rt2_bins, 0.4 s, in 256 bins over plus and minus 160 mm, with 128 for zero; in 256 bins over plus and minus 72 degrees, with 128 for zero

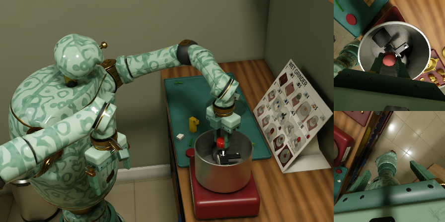R 312 -229 327, 1 0 -100, -29 -96 0, 110. L 539 116 236, -1 0 -100, 86 -50 -1, 35. Base. Camera 767 -914 1091, -31 76 -57, 94 34 -6

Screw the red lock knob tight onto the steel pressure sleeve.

0 128 128 128 128 128 128 0 128 128 127 128 128 128 196 128 128 128
